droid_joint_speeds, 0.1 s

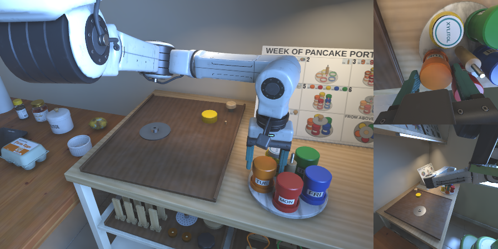R joints -12 68 95 112 -67 -94 -106, 580 -285 84, 0 0 -100, 8 -100 0, 66. Torso joints 506. Base. Camera 51 -287 531, 79 31 -54, 33 -94 -5

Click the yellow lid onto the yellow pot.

[0.02, 0.09, -0.16, 0.08, -0.14, -0.13, -0.05, 0.30, 0.000, 0.000, 0.000, 0.00]
